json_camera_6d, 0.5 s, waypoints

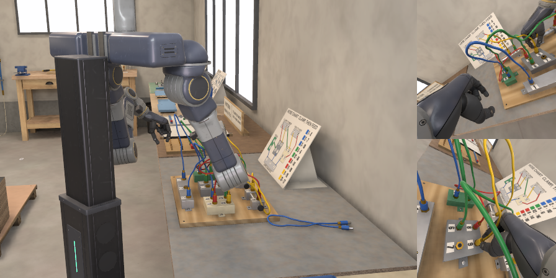R 51 143 1796, -5 96 28, 43 -23 87, 0, tips 14 36 125, 16 57 127, 7 44 65, -10 41 58, -22 40 53. L -197 5 1955, 14 95 28, -94 22 -27, 14, tips 15 -26 124, 15 -67 125, 6 -43 74, -10 -40 66, -22 -39 59. Base. Camera 1524, -1 -97 -25
{"right": {"position": [0.051, 0.143, 1.796], "rotation": [-0.900, -0.167, 0.402, 0.432, -0.234, 0.871], "gripper": 0.000, "thumb": [0.014, 0.036, 0.125], "index": [0.016, 0.057, 0.127], "middle": [0.007, 0.044, 0.065], "ring": [-0.010, 0.041, 0.058], "little": [-0.022, 0.040, 0.053]}, "left": {"position": [-0.197, 0.005, 1.955], "rotation": [0.321, 0.228, -0.919, -0.937, 0.217, -0.273], "gripper": 0.014, "thumb": [0.015, -0.026, 0.124], "index": [0.015, -0.067, 0.125], "middle": [0.006, -0.043, 0.074], "ring": [-0.010, -0.040, 0.066], "little": [-0.022, -0.039, 0.059]}, "base": [0.000, 0.000, 0.000]}

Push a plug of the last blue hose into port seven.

{"right": {"position": [0.068, 0.111, 1.768], "rotation": [-0.900, -0.166, 0.404, 0.434, -0.233, 0.870], "gripper": 0.015, "thumb": [0.015, 0.025, 0.125], "index": [0.015, 0.068, 0.126], "middle": [0.007, 0.043, 0.071], "ring": [-0.010, 0.042, 0.061], "little": [-0.021, 0.039, 0.057]}, "left": {"position": [-0.197, 0.004, 1.953], "rotation": [0.321, 0.229, -0.919, -0.937, 0.218, -0.273], "gripper": 0.014, "thumb": [0.015, -0.026, 0.124], "index": [0.015, -0.068, 0.125], "middle": [0.006, -0.044, 0.074], "ring": [-0.010, -0.040, 0.065], "little": [-0.021, -0.039, 0.059]}, "base": [0.000, 0.000, 0.000]}
